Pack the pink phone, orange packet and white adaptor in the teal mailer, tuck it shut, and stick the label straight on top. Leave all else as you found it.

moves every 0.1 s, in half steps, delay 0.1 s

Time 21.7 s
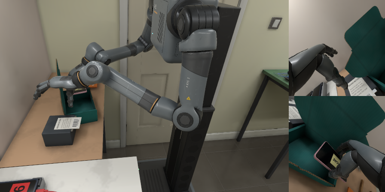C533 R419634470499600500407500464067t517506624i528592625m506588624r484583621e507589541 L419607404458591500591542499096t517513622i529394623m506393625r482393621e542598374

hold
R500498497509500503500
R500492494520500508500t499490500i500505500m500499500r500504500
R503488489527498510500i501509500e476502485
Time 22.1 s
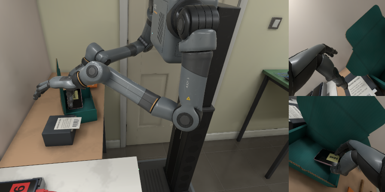C533 R419634469499600503407500464040t519524623i526576625m506585624r484582621e506589540 L418608404458591500591542499096t517513622i529394623m506393625r482393621e542598374

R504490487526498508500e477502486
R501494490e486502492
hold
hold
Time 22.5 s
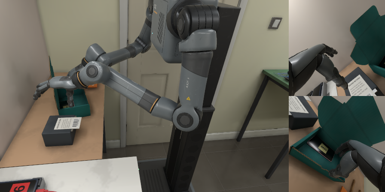C533 R419633467493598518407501463061t517508624i527585625m506585624r484586621e502589538 L418608403458591500591542500096t517513622i529394623m506393625r482393621e542598374

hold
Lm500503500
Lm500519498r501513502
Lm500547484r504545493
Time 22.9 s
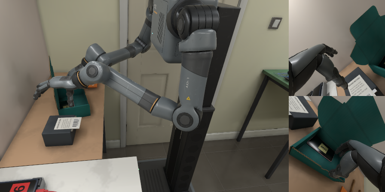C533 R419633468493598518407501463061t517508624i527585625m506585624r484586621e502589538 L418607404458591500591542499096t517513622i529394623m506394625r482393621e542599374

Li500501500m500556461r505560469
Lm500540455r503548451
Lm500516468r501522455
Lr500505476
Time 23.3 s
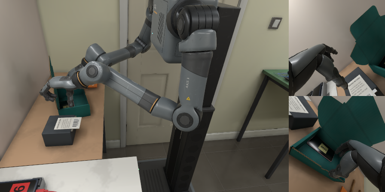C533 R419633468493598518407501463061t517508624i527585625m506585624r484586621e502589538 L418607404458591500591542499072t517513622i529395624m506453589r487455592e542599374

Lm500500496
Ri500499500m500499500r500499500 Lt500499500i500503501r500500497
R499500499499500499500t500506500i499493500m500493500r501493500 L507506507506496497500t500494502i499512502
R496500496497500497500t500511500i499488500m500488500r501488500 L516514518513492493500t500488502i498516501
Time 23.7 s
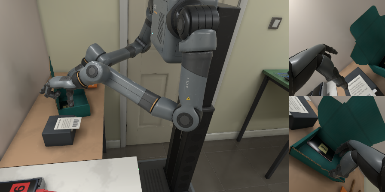C533 R419633468493598518407501463061t517508624i527585625m506585624r484586621e502589538 L418607404458591500591542499071t517513622i529396624m506456575r487460568e542599374

R494502494494500497500t500511500i499488500m500488500r501488500 L524520529518488490500t500486501i499513500
R493502493493498496500t500510500i500495500m500495500r500495500 L529526536522484486500t500489500i499510500e517506537
R493502493493498493500t500503500i500495500m500496500r500495500 L530528541525482483500t500491499i499511500e512504523
R491502492491498492500t500503500m500497500 L529530542527480484500t500489500i499512500e507502513
